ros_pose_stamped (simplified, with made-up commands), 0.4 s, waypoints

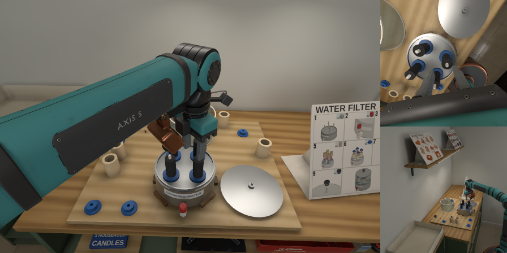R 435 -426 203, 0 -1 -100, -91 -42 0, 45. Camera 65 -326 573, 77 -19 -61, -23 -97 1
pose: {position: {x: 0.4351, y: -0.4259, z: 0.2025}, orientation: {x: 0.844, y: -0.537, z: 0.001, w: 0.002}}
gripper: {position: 0.0446}

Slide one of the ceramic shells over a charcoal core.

pose: {position: {x: 0.4986, y: -0.3095, z: 0.2101}, orientation: {x: 0.854, y: -0.521, z: 0.003, w: 0.000}}
gripper: {position: 0.0546}
